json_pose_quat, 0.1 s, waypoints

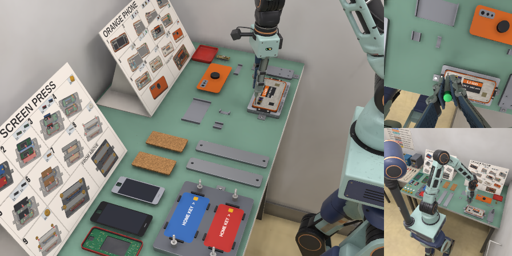R 383 -218 98, 0 0 -100, 50 -87 0, 11. Base. Camera 177 984 933, 25 -72 -64, -94 -34 2
{"arm": {"position": [0.383, -0.218, 0.098], "rotation": [0.001, -0.967, -0.257, -0.001], "gripper": 0.011}, "base": [0.000, 0.000, 0.000]}

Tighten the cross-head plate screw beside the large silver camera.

{"arm": {"position": [0.382, -0.218, 0.099], "rotation": [-0.001, -1.000, -0.025, 0.000], "gripper": 0.000}}
